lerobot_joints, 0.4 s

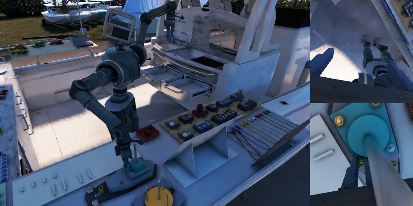R joints 3 100 -31 83 -76 64 -52, 325 -618 91, 0 0 -100, 63 -78 0, 14. L joints -1 141 37 93 -32 109 -148, 312 276 536, 0 0 -100, 0 -100 0, 110. Torso joints 508. Base. Camera 689 -1257 865, -27 82 -51, 95 31 0
{"right_j1.pos": 3.2, "right_j2.pos": 99.6, "right_j3.pos": -31.1, "right_j4.pos": 82.8, "right_j5.pos": -75.6, "right_j6.pos": 64.2, "right_j7.pos": -52.3, "right_grip.pos": 13, "left_j1.pos": -0.7, "left_j2.pos": 141.3, "left_j3.pos": 36.5, "left_j4.pos": 93.2, "left_j5.pos": -32.5, "left_j6.pos": 108.6, "left_j7.pos": -148.3, "left_grip.pos": 100, "t1.pos": 507.9, "forward.pos": 0.0, "left.pos": 0.0, "turn_left.pos": 0.0}

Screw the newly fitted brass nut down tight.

{"right_j1.pos": 1.7, "right_j2.pos": 100.2, "right_j3.pos": -30.4, "right_j4.pos": 82.8, "right_j5.pos": -74.7, "right_j6.pos": 63.4, "right_j7.pos": -22.5, "right_grip.pos": 8, "left_j1.pos": -0.6, "left_j2.pos": 141.3, "left_j3.pos": 36.5, "left_j4.pos": 93.2, "left_j5.pos": -32.4, "left_j6.pos": 108.6, "left_j7.pos": -148.2, "left_grip.pos": 100, "t1.pos": 507.9, "forward.pos": -0.2, "left.pos": -0.1, "turn_left.pos": 0.0}
